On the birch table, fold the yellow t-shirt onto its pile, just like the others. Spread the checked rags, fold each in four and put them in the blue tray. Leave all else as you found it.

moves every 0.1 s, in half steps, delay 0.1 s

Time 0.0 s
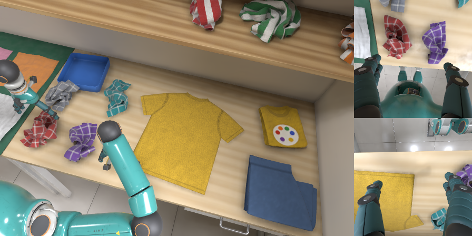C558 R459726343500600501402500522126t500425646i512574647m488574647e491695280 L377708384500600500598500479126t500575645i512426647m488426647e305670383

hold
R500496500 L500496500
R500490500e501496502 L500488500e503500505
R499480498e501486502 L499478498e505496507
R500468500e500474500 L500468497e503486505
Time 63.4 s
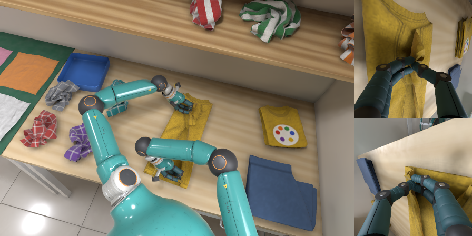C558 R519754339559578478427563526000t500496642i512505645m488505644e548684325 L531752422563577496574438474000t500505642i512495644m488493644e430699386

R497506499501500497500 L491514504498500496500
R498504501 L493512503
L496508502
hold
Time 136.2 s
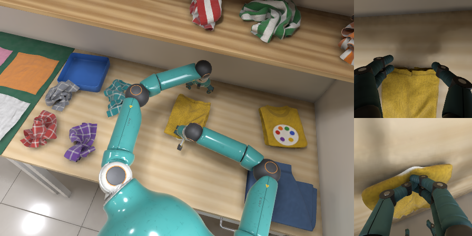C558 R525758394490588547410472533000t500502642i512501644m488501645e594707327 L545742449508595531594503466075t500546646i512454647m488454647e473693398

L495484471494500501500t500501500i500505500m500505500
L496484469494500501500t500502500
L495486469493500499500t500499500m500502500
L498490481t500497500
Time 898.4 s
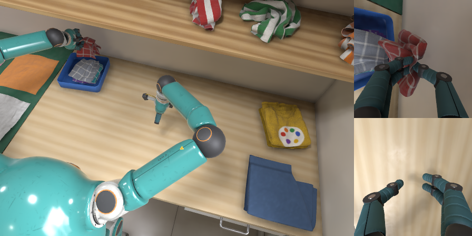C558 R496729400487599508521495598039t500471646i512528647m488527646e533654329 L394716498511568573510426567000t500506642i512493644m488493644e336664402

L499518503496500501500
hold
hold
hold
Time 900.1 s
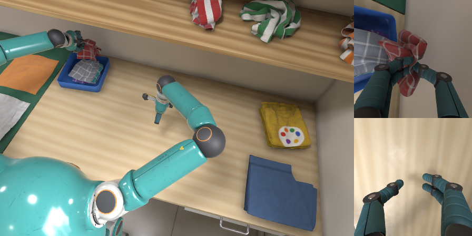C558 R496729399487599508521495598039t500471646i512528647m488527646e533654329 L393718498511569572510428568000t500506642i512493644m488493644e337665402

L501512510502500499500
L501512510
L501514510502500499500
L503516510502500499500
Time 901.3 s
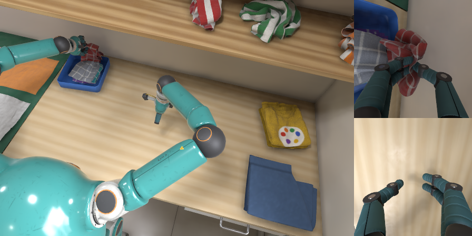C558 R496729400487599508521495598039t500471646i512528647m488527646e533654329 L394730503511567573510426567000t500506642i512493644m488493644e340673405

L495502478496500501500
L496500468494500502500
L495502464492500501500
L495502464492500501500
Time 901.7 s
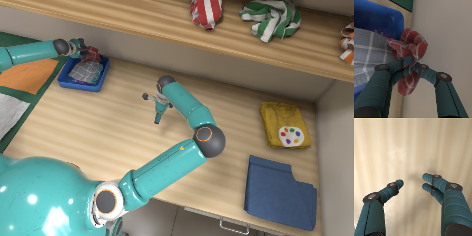C558 R496729399487599508521495598039t500471646i512528647m488527646e533654329 L393731497511570571511428569000t500506642i512493644m488493644e336670403

L495504466490500501500e490484495
L496506468488500502500
L494506468488500502500
L494510468486500502500
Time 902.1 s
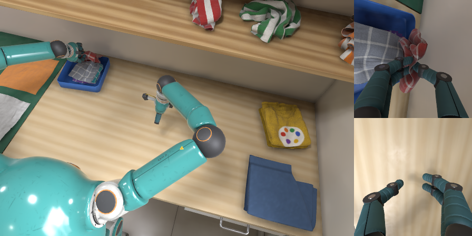C558 R496729399487599508521495598039t500471646i512528647m488527646e533654329 L392732490510575565511434574000t500506642i512493644m488493644e333668402

L495510472486500502500
L498510473486500502500
L497512476486500502500
L497514478486500502500
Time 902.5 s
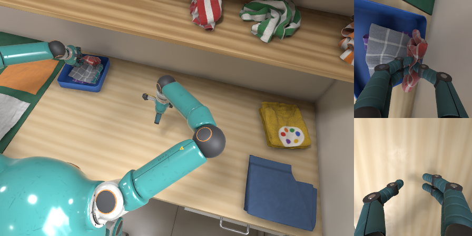C558 R496729399487599508521495598039t500471646i512528647m488527646e533654329 L391734484509581558512441580000t500506642i512493644m488493644e333667402

L498514480488500502500
L498514480488500502500
L496516482488500502500
L496516482488500502500
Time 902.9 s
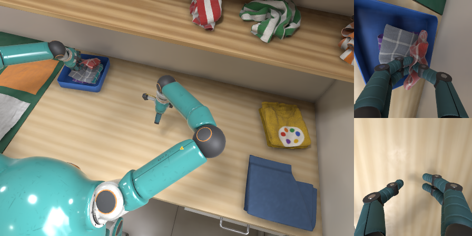C558 R496729399487599508521495598039t500471646i512528647m488527646e533654329 L391738479507587550513450586000t500506642i512493644m488493644e332668402

L497516484488500502500
L498514486490500501500
L498514488492500501500
L498514488492500501500
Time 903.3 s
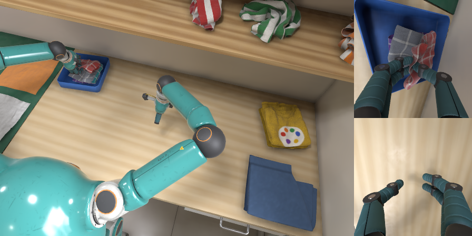C558 R496729399487599508521495598039t500471646i512528647m488527646e533654329 L390741475506590542513457589000t500506642i512493644m488493644e332669402

L499512490494500502500
L499512490494500502500
L499512490494500502500
L498508494496500499500
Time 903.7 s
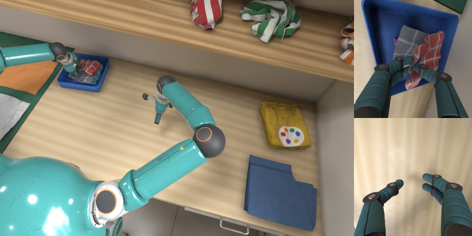C558 R496729399487599508521495598039t500471646i512528647m488527646e533654329 L390744473506592538514462591000t500506642i512493644m488493644e333670402

L499504496
Le502494499
hold
hold
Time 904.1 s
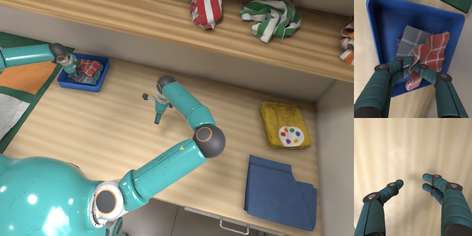C558 R496729400487599508521495598039t500471646i512528647m488527646e533654329 L389745472506593537514463592000t500506642i512493644m488493644e333669402

L500502500
hold
hold
L499504498498500501500
L498510494496500501500
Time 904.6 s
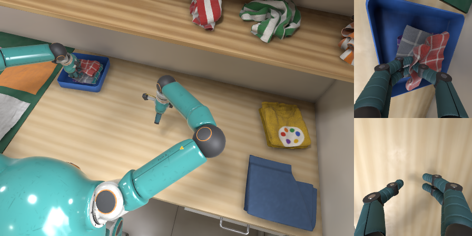C558 R496729399487599508521495598039t500471646i512528647m488527646e533654330 L390745472506593537514463592000t500506642i512493644m488493644e333669402

L499514492496500501500
L499514490496500501500
L498510492
L499506496498500501500
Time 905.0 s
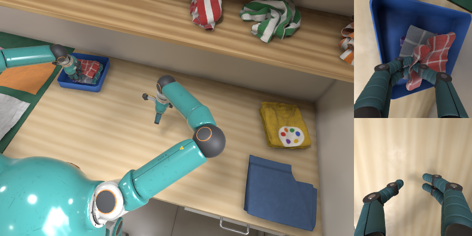C558 R496729399487599508521495598039t500471646i512528647m488527646e533654330 L389748470505594534514466593000t500506642i512493644m488493644e333671403

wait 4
L500498500
hold
hold
hold
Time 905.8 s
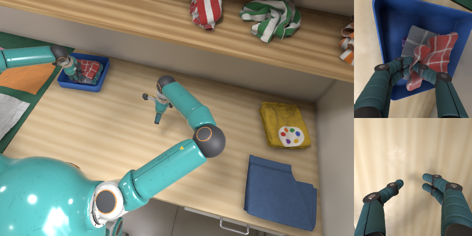C558 R496729399487599508521495598039t500471646i512528647m488527646e533654330 L389748470505594534514466593000t500506642i512493644m488493644e333671403

hold
L498498501t500481489i500516492m500516492
Lt500484491i500514494m500514494
Lt500485492i500513494m500513494
Lt500490496i500508497m500509497
L500498500t500502501i500499500m500499500
Lt500510503i500492502m500492502
L500496500t500511503i500492502
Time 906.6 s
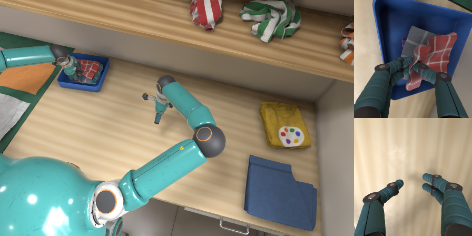C558 R496729399487599508521495598039t500471646i512528647m488527646e533654330 L389748470505594534514466593000t500507643i512492645m488492645e333671403

L499490496496498501500t500512502i500490501m500490501
L500480494490498503500t500506501i500495501m500495501
L500474494490500501500t500503500i500497500m500496500
L499470496494502500500
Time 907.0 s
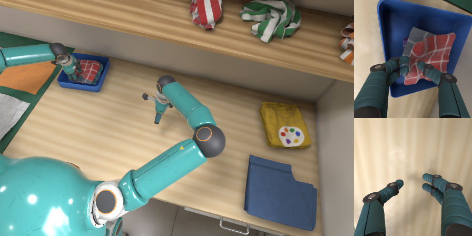C558 R496729399487599508521495598039t500471646i512528647m488527646e533654329 L389745469504595530514470594020t500519646i512483647m488483647e333669403

L491466505i500499500m500499500
L487462512
L485458517
L483458518e503482497
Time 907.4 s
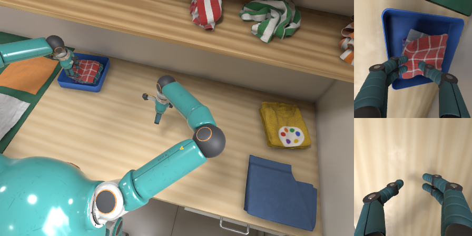C558 R496729399487599508521495598039t500471646i512528647m488527646e533654330 L387738470504596528514472595021t500519645i512482647m488481647e333668402

L483462518503498501500
L486468517
L491482511502500499500
hold
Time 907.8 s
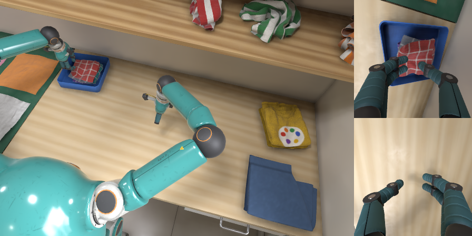C558 R496729399487599508521495598039t500471646i512528647m488527646e533654329 L384729474504596529514471595021t500519645i512482647m488481647e333665401

L500500500
hold
hold
hold
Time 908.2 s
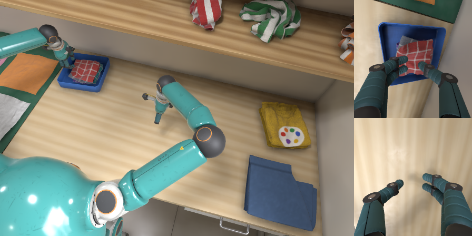C558 R496729399487599508521495598039t500471646i512528647m488527646e533654329 L384729474504596529514471595021t500519645i512482647m488481647e333665401

Rt500499500i500501499m500502500 L499498498t500502500i500498500m500499500
R499498498t500497500i500503499m500504500 L499496496t500503500i500496500m500497500
R499498496i500503500m500503500 L500492494t500503500i500497500
R499498496t500496500i500504500m500504500 L500492494t500504500i500496500m500496500
R499496496 L501492491
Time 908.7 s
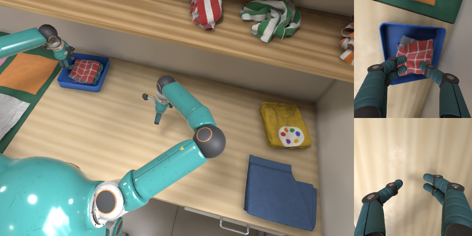C558 R496729399487599508521495598045t500469646i512530646m488530646e533654329 L384728473504596529514471595027t500522645i512479647m488479647e332664400

R499496496t500496500i500504500m500504500 L501492491t500504500i500496500m500496500
R499496496t500496500i500504500m500504500 L501490489t500504500i500496500m500496500
R501496496t500496500i500504500m500504500 L499490490i500496500m500496500
R500496494t500496500i500504500m500504500 L499490490t500505500i500495500m500495500
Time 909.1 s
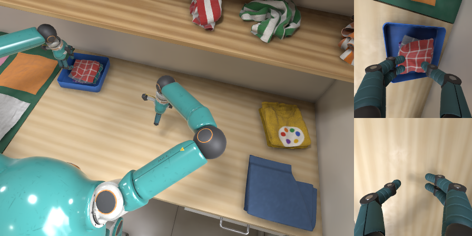C558 R496728398487599508521495598052t500465646i512534646m488534646e533654328 L384726471504596529514470595034t500526645i512475647m488475647e331663400

R498496494t500496500i500504500m500504500 L500490487
R498496494t500495500i500505500m500505500 L501490485t500506500i500495500m500494500
R500496494 L501488485t500503500m500496500
R500496494t500494500i500506500m500506500 L500490485t500506500i500494500m500494500
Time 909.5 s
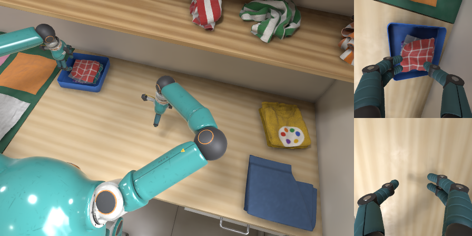C558 R495727397487599508521495598063t500459646i512539646m488539646e534654327 L384724468504596529514470595046t500532645i512469647m488469647e328661398

R498496494t500496500i500504500m500504500 L500490485t500503500i500496500m500496500
R498496494t500494500i500506500m500506500 L501490485t500507500i500493500m500493500
R498494494t500497500i500504500m500504500 L501490483t500504500i500496500m500497500
R498494494t500494500i500507500m500506500 L501492483t500508500i500492500m500492500
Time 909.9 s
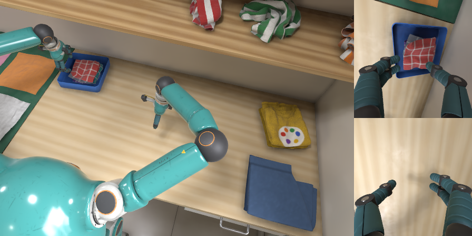C558 R495726396487599508521495598074t500454646i512545647m488545646e534654326 L384722465504596529514470595058t500538645i512463647m488463647e326659397

R498496494t500496500i500504500m500504500 L501492483t500503500i500496500m500496500
R500496494t500493500i500507500m500507500 L500492481t500508500i500491500m500491500
R500496494t500497500i500503500m500503500 L500494481t500504500i500496500m500496500e491490492
R498494494t500493500i500507500m500507500 L502494480t500509500i500491500m500491500e493488492
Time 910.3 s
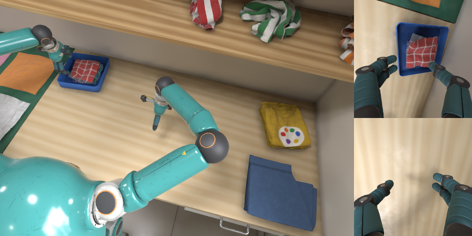C558 R495725394487599508521495598087t500447646i512551647m488551647e535653325 L384720461504596529514470595072t500545646i512456647m488456647e324658396

R498494494t500498500i500502500m500502500 L502494480t500504500i500496500m500496500
R498496494t500493500i500507500m500507500 L500494481t500509500i500491500m500491500
R499496496t500498500i500502500m500502500 L500492481t500504500i500497500m500497500
R498496494t500493500i500507500m500507500 L502494480t500509500i500492500m500491500
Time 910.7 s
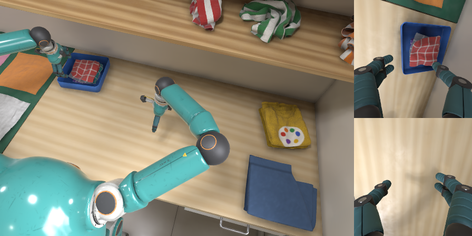C558 R495724393487599508521495598098t500442646i512557647m488557647e535653324 L384718457504596529514470595088t500553646i512448647m488448647e322656394

R500496494t500498500i500502500m500503500 L502496480t500503500i500497500m500497500
R500496494t500493500i500507500m500507500 L502496480t500508500i500491500m500492500
R499496496t500497500i500503500m500503500 L502496480t500502499i500497499m500498499
R499496496t500493500i500507500m500506500 L502496480t500508499i500492499m500492499
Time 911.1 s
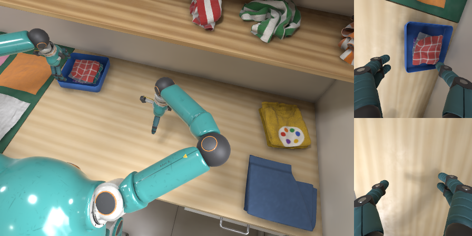C558 R495724392487599508521495598106t500438646i512561647m488561647e536653323 L384718453504595529514470595098t500558646i512443647m488443647e321656393

R499496496t500498500i500503500m500503500 L500496481t500503500i500497500m500497500
R499496496t500495500i500505500m500506500 L501498483t500508500i500492500m500492500
R499496496t500497500m500503500 L501498483t500501500i500499500m500498500
R499496496t500495500i500504500m500504500 L501498485t500506500i500494500m500493500
